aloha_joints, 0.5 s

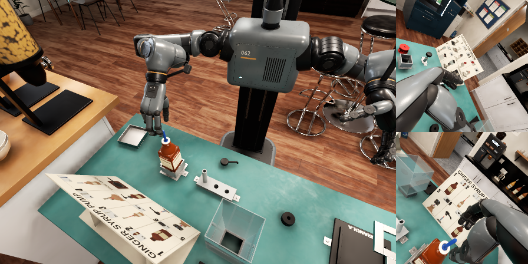R joints 23 85 -3 137 71 -79 51, 509 -260 1038, 6 2 -100, 100 6 6, 50, tips 17 14 124, 27 81 125, 6 81 125, -13 40 67. L joints -12 69 45 137 -115 69 -54, 481 274 1128, 75 -61 -26, -53 -78 32, 96, tips 17 13 122, 29 -106 123, 6 -107 125, -18 -107 121. Torso joints 561. Base. Camera 886 31 1523, -60 -26 -76, -33 94 -6
[-0.213, 1.198, 0.780, 2.398, -2.010, 1.198, -0.942, 1.00, 0.017, 0.013, 0.122, 0.029, -0.106, 0.123, 0.006, -0.107, 0.125, -0.018, -0.107, 0.121, 0.402, 1.491, -0.053, 2.383, 1.235, -1.379, 0.899, 0.52, 0.017, 0.014, 0.124, 0.027, 0.081, 0.125, 0.006, 0.081, 0.125, -0.013, 0.040, 0.067, 0.561, 0.000, 0.000, 0.000]

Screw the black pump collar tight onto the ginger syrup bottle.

[-0.212, 1.199, 0.780, 2.399, -2.011, 1.198, -0.940, 1.00, 0.017, 0.013, 0.122, 0.029, -0.106, 0.124, 0.006, -0.107, 0.125, -0.018, -0.107, 0.121, 0.548, 1.411, -0.267, 2.492, 0.940, -1.349, 1.084, 0.62, 0.017, 0.009, 0.124, 0.027, 0.085, 0.125, 0.006, 0.085, 0.124, -0.013, 0.040, 0.067, 0.560, 0.000, 0.000, 0.000]
